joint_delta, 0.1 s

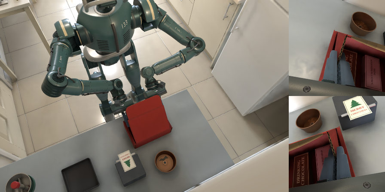R joints 107 22 -130 121 -151 74 129, 505 -94 119, 82 -2 -57, -7 -99 -7, 3. L joints 72 34 -93 122 -165 88 97, 503 92 119, 82 2 -57, 7 -100 7, 2. Torso joints 387. Base. Camera 906 -219 1217, -41 21 -88, 43 90 2

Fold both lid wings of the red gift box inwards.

R487490493502471524519502 L581491396504507481586502 B500500500
